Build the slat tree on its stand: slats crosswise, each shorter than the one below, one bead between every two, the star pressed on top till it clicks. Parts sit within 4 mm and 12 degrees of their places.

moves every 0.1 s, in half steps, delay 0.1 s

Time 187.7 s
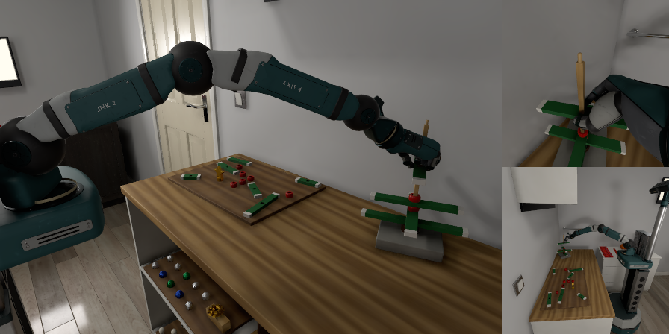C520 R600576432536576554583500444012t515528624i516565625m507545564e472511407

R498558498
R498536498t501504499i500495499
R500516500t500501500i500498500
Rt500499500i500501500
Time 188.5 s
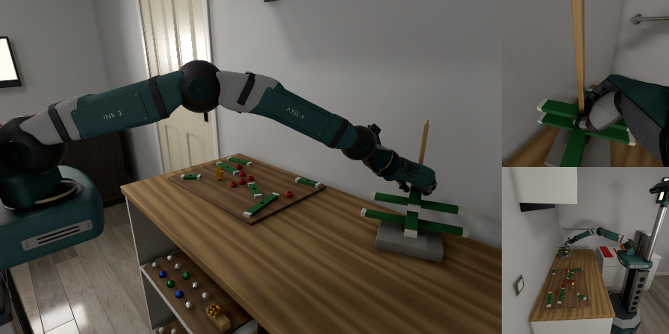C520 R600587432536576554583500444018t515524624i516569625m507545564e474516408

Ri499503500m499500506
Rm500499505
Rm500499504
Rm500500502
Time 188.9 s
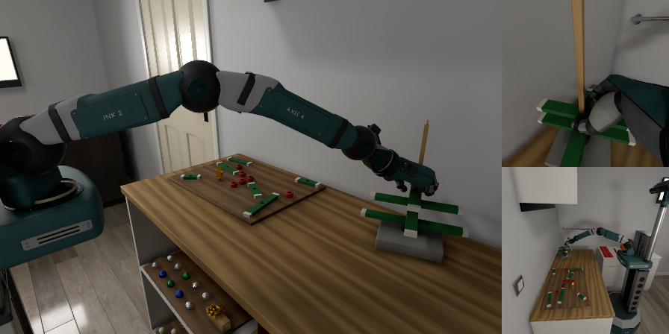C520 R600587432536576554583500444024t515520624i515574625m506544571e474516408

Rm500500502
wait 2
R491486486500502500500
R483470475
R468462474500504498500
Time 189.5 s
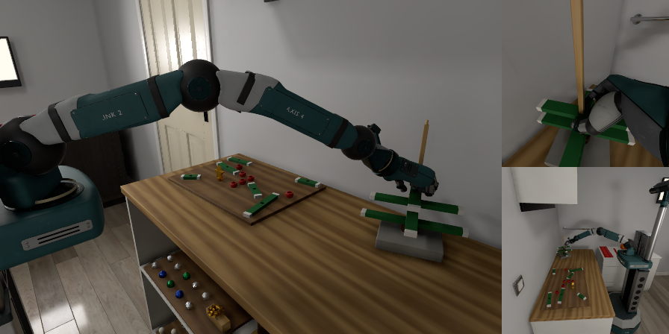C520 R599585430537576554582500443024t515520624i515574625m506544574e473511407

R459468480
R458482496500500500500
R459494516500496502500
R447506547500492502500
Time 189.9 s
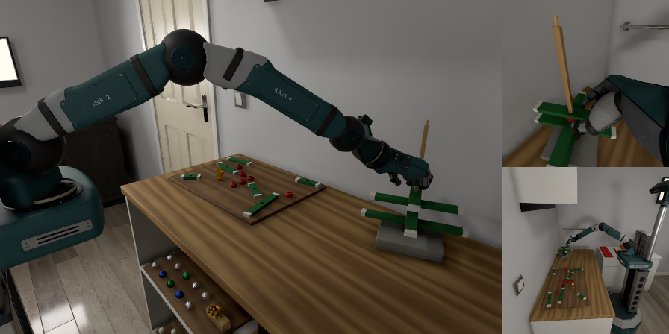C520 R590580427538575553582499443024t515520624i515574625m506544574e468500406

R430514572500488502500
R419518589500486500500
R417520595500484500500
R418520599500482500500
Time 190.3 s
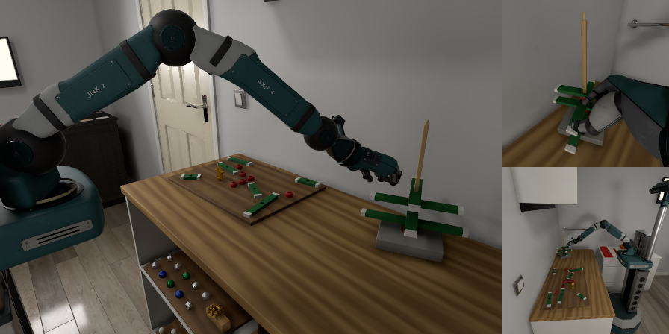C520 R575583442533575557587499450024t515520624i515574625m506544574e462491412

R418522601500482502500
R418522601502482502500
R418522601502482500500
R418522603500480500500
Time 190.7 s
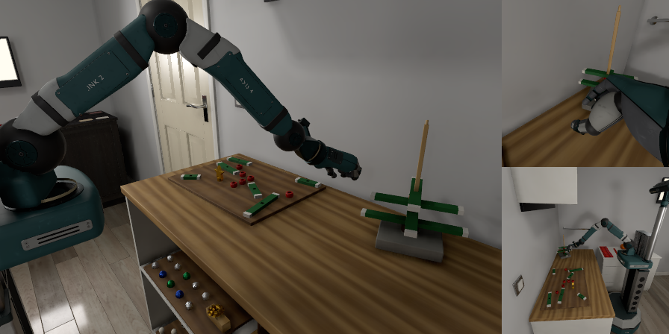C520 R557587462526575561592499462024t515520624i515574625m506544574e456488421

R418522603500480502500
R418524603500480502500
R420524603502480500500
R420524603502478500500
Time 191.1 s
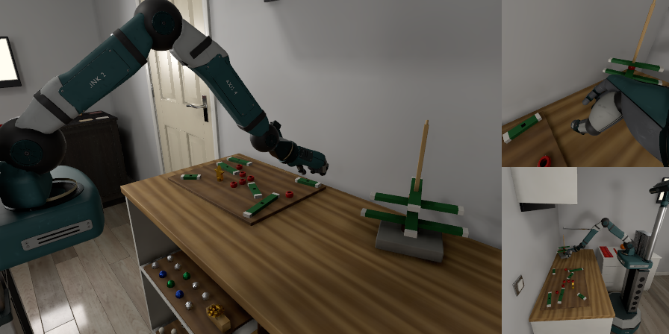C520 R540592483516575564597500476024t515520624i515574625m506544574e452487430

R420524603500478500500
R418522603500478500500
R418522603502478502500
R418522603502478502500
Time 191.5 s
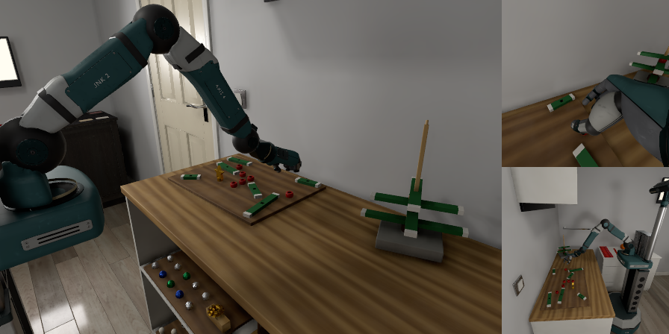C520 R522597504506575566600500491024t515520624i515574625m506544574e447490440

R420524603502478500500
R420524603500478500500
R420524601500478500500
R420522599502480500500
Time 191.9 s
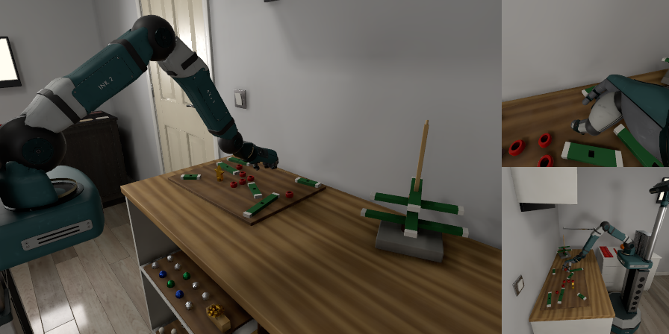C520 R505602526495575566600500507024t515520624i515574625m506544574e442494451

R425520592502482500500
R440516574500486500500
R457512553500490500500
R476506527
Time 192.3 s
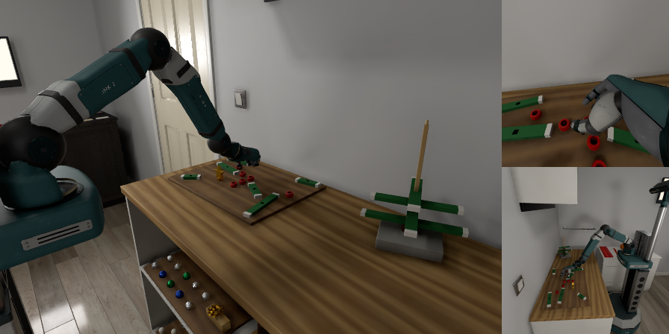C520 R491606543487575565598500520024t515520624i515574625m506544574e438500458

hold
R498498502500500500500
hold
R498502502
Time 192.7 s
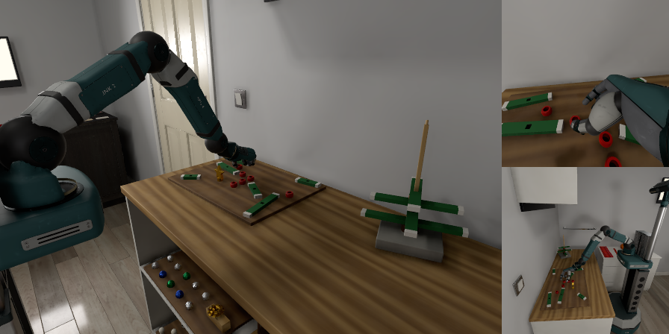C520 R489607545486574565598500521024t515520624i515574625m506544574e437500459

R498512506
R497524514500498500500
R495536518
R497540518500498500500
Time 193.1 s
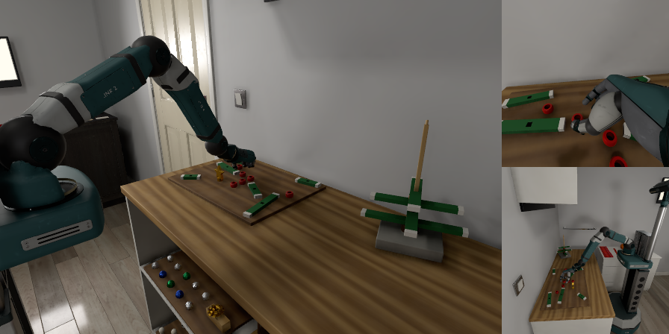C520 R488611548485574565597500522024t515520624i515574625m506544574e438504461

R499536512
R500528504
R500516500
R500508498t500506500i500494500
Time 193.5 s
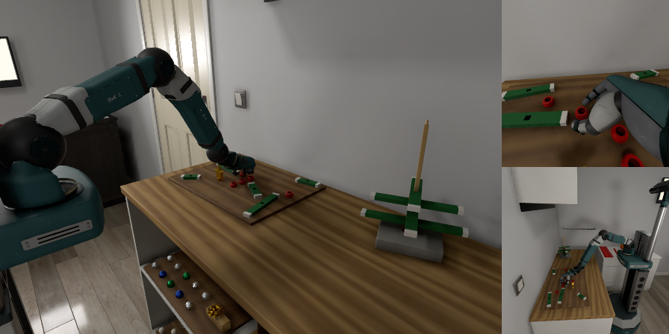C520 R488617550484574565597500523024t515520624i515574625m506544574e438510463

Rt500512500i500488500
R502502498t500512500i500488500
Rt500503499i500497499
R500502500t500507498i501493498m500500498
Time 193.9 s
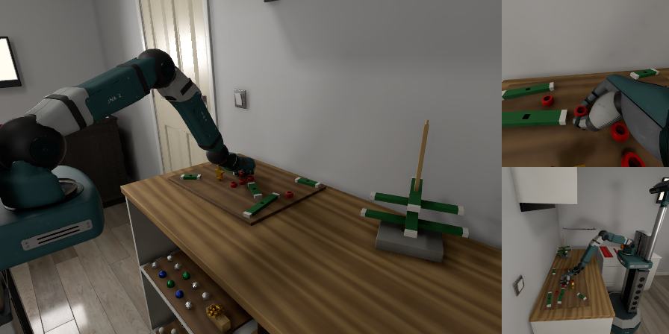C520 R488618549485574565597500523012t515527625i515565626m506544574e439510463

Rt501512496i502488496m500500497
Rt501514496i502486496
R502498500t501515496m500500497
R502482500t500509498i501491498m500500497
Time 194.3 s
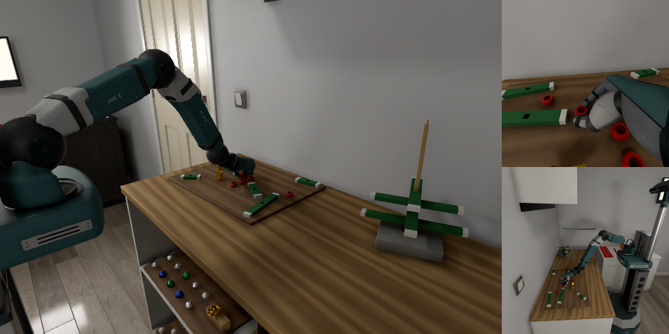C520 R488618549485574565597500523010t516528624i515564625m507544571e439510463

R504466496t500505499i501495499m500500497
R515452483500504500500m500500497
R530444466500508500500m500500497
R547436447500512500500m500500497
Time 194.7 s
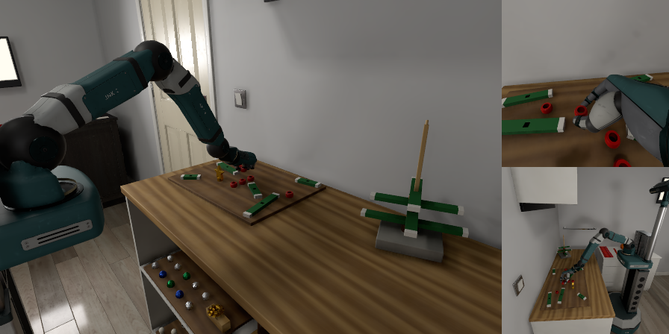C520 R491609546486574566598500520011t515528624i516565625m507544567e438502460

R560432432500514500500
R568428424500516500500t500507499i501493498m500501498
R574428422500518500500t500508498i501492497m500501498
R576428420500518500500t500510497i501490497
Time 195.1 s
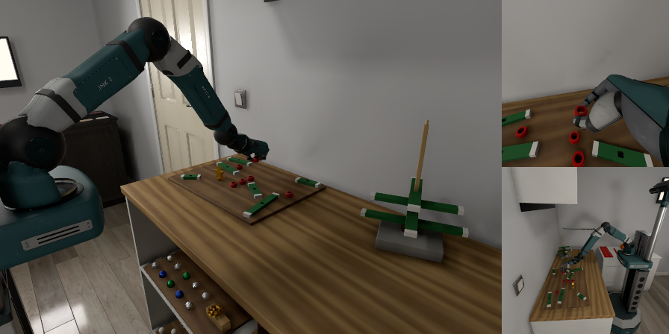C520 R506594531494574567600500508012t515528624i516564625m507545564e440490449

R575430418500518500500t501512497i502489497
R575430416498518500500t501510498i501491498m500500499
R577430415498518500500t501508498i501492498
R579432415500518500500t500506499i500494499
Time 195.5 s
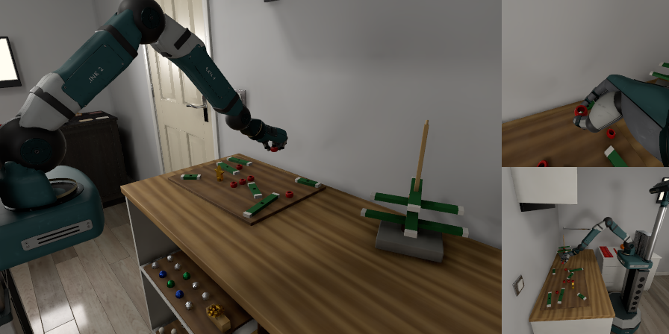C520 R522579513503574567600500495011t515528624i515565625m507545563e441481437

R579434413500520500500t501508498i501492498
R579434413500520500500t501510497i502490497
R579436413500518500500t500508498i501491498
R579438411500518500500t501506498i501493498
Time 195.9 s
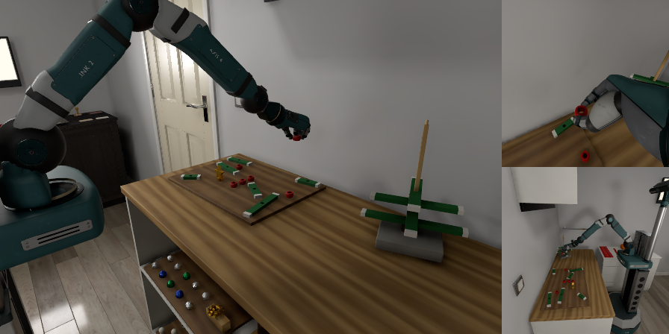C520 R539564496513574566598500481011t515528624i516564625m507545563e442476427

R581440409500518500500t500506499i500494499
R581440409500518500500m500500501
R583444409500518500500
R583448409500518500500i501494498
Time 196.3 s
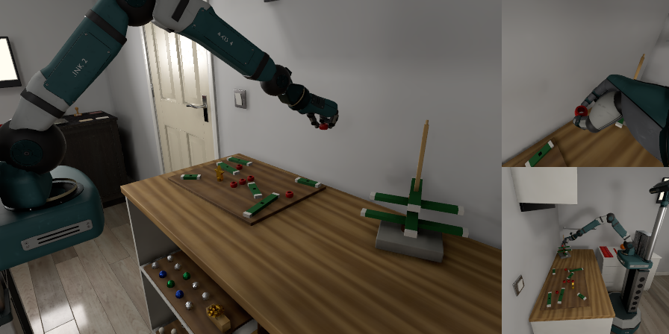C520 R556552477521574564595501468012t515528624i515565626m507545563e444475420

R583450407500518500500
R585452405500518498500
R585456405500516498500
R585462405498516500500
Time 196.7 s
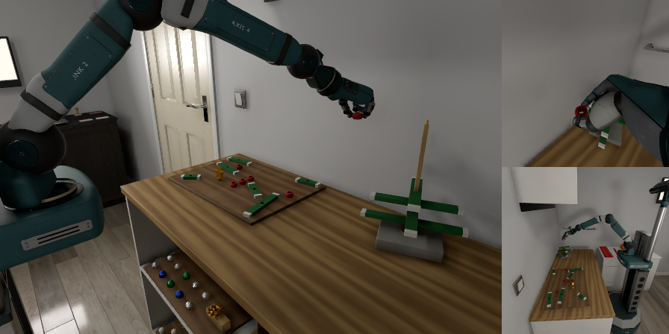C520 R574542458529574560590500456012t515528624i515565625m507545563e451479414

R587466403500516500500
R587472403500516498500t501508498i501493498
R583480407500514498500t501509498i502491498m500500499
R566490426500512500500t501511497i502490497
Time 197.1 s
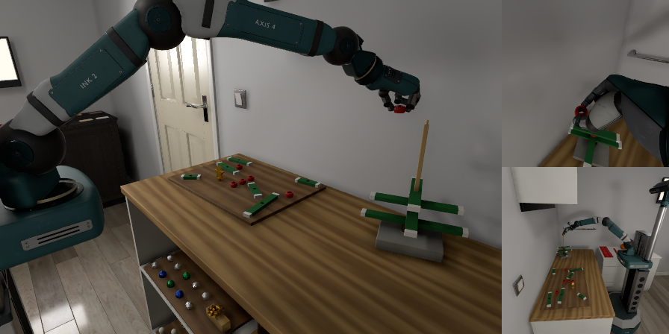C520 R593536439536575556584501446011t515528624i515565625m507545563e461490409

R545496447500508500500t501512497i502488497
R522496471500504498500t501514496i501487496
R507498490t501509498i501491498
Rt501506499i501495499
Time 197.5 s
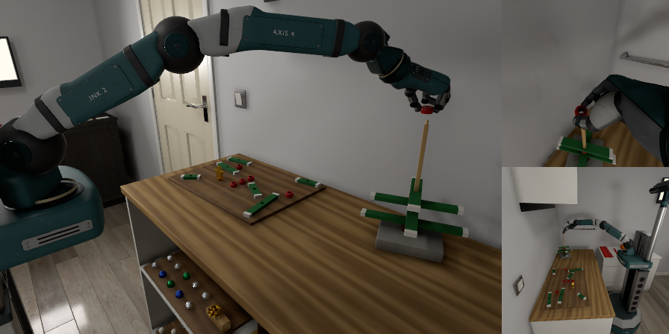C520 R599535432538575555582501443011t515528624i515564625m507545563e466497407

hold
R500502498m500500501
R500514498
R502528500502502500500
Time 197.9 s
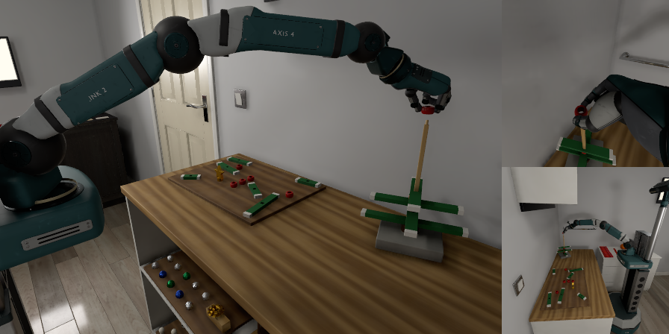C520 R599536431538574555582500443012t516528624i516565625m507545563e466497407

R502532500
R502526500500500500500
R500522500
R498524500
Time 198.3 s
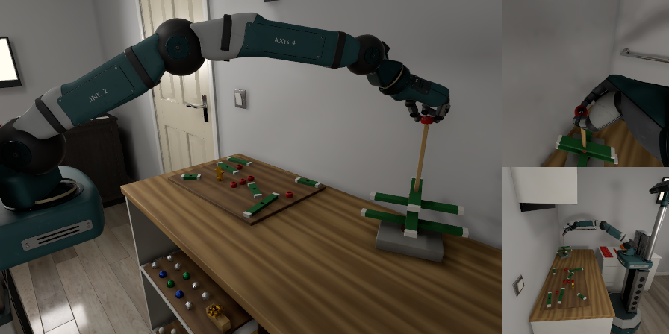C520 R600542431538574555582501442012t516528624i516565625m507545563e467498407

R500534500
R500548500
R500572500
R500590500
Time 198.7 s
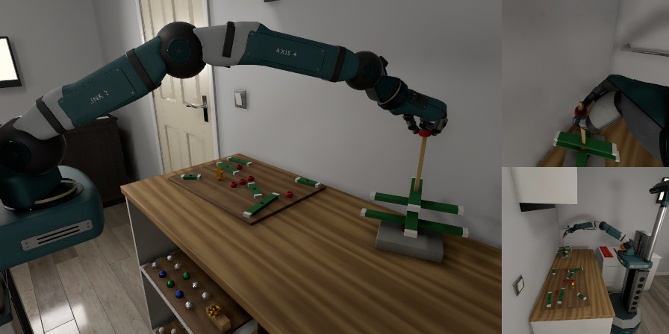C520 R600552431538574555582501442012t516528624i516565625m507545563e468500407

R500600500
R500600500
R500598500
R498592500
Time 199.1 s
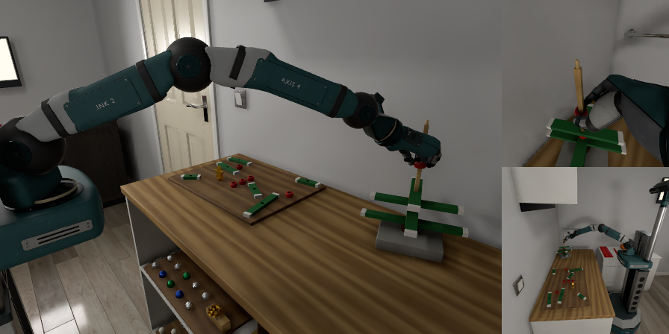C520 R600574431538574555582501442012t516528624i516565625m507545563e471508407

R500568500
R500540500t500504499i500495499
R500516500t500501500i500498500
Rt500499500i500501500
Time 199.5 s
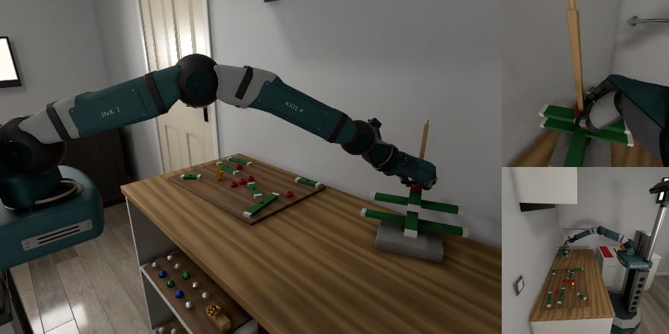C520 R599584431538574555582501442012t515528624i515566626m507545563e473513407

Rt500497500i500503500
Rt500495500i500505500
Rt500492500i500508500m500499505
Rt500494500i500505500m500498507
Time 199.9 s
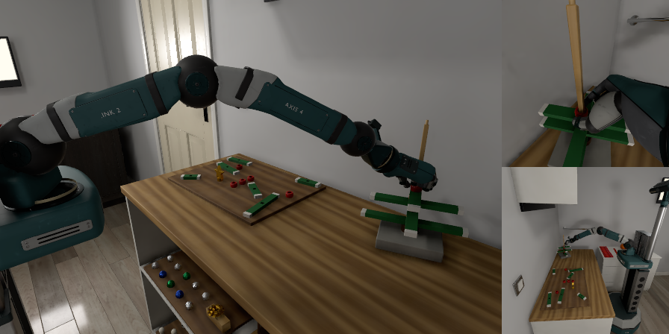C520 R600584431538574555582501442019t515523624i515571626m507545564e473514407

R500500498m500499507
Rt500499500m499500506
hold
hold
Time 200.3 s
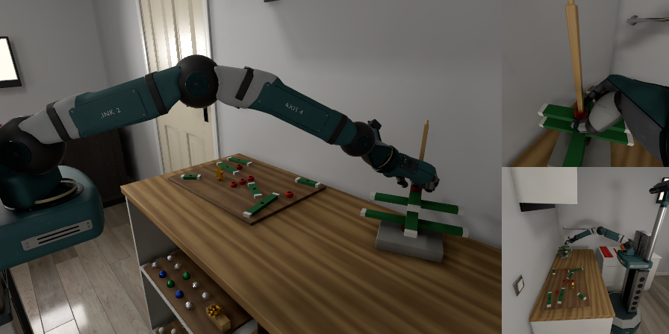C520 R600584431538574555582501442024t515520624i515574626m506543573e473514407

Rm500500501
hold
Rm500500501
hold
R498498498
R491486490500502500500
R483476483
R471474488
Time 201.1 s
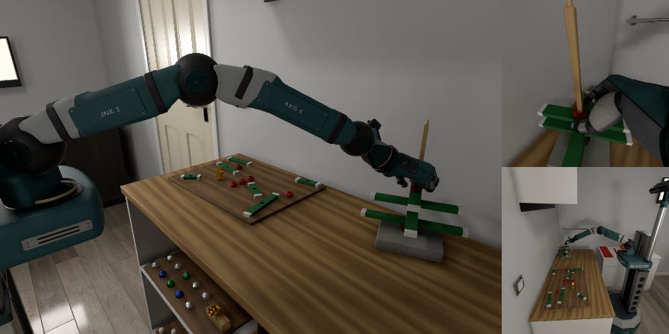C520 R598582430539574555581501442024t515520624i515574626m506543574e472509407

R458480498502500500500
R447490517502498498500
R436502532504496498500
R419516547504494498500
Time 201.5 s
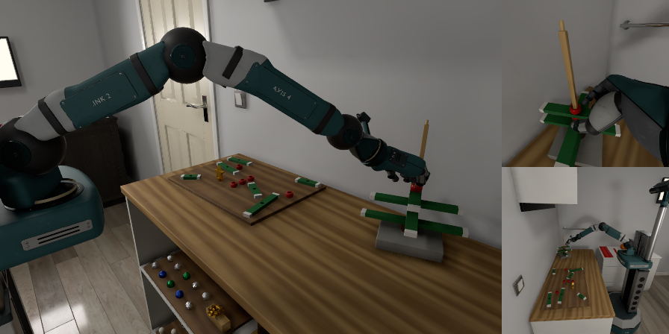C520 R589579431540573556582500442024t515520624i515574626m506543574e466498407

R405526556504492498500
R397532560506492498500
R397534562506490498500
R398536564506490496500
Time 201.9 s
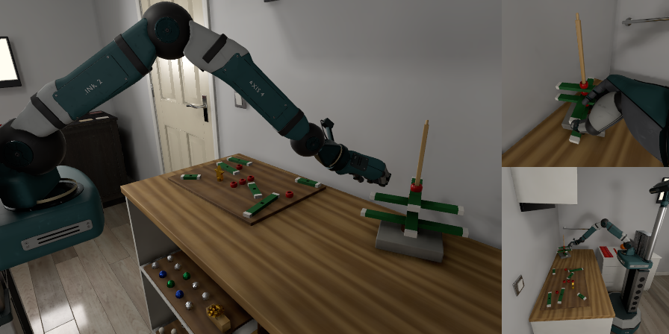C520 R568584442538570560584500446024t515520624i515574626m506543574e459488412

R396538564506488496500
R396538564506488498500
R398538564506488498500
R398538564506486498500
